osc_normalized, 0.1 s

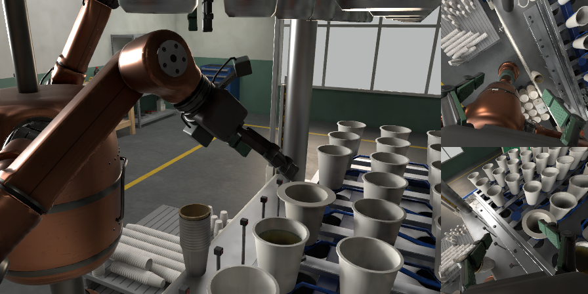R 425 -498 228, 72 18 -67, 24 -97 -1, 117. L 431 -33 437, 0 0 -100, 0 -100 0, 138. Camera 159 -1054 455, 29 90 -32, 95 -31 0

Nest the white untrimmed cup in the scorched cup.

[0.022, -0.079, -0.004, 0.000, -0.005, -0.069, -0.70, 0.000, 0.000, 0.000, 0.000, 0.000, 0.000, -1.00]
